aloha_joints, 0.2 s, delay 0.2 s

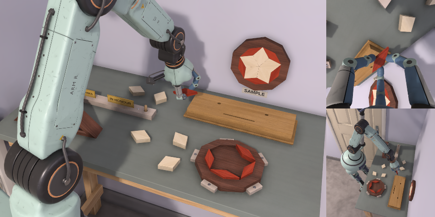R joints -5 11 114 -1 21 -22, 512 43 978, 43 4 -90, 80 45 40, 27, tips 0 -22 146, 18 11 146, -19 11 146. Torso joints 235. Base. Camera -283 -524 1621, 62 51 -59, 64 -77 1
[-0.080, 0.186, 1.983, -0.016, 0.364, -0.392, 0.19, 0.000, -0.022, 0.146, 0.018, 0.011, 0.146, -0.019, 0.011, 0.146, 0.235, 0.000, 0.000, 0.000]

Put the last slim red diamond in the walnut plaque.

[0.099, 0.132, 2.054, 0.064, 0.401, -0.872, 0.09, 0.000, -0.015, 0.144, 0.015, 0.007, 0.145, -0.017, 0.007, 0.144, 0.235, 0.000, 0.000, 0.000]
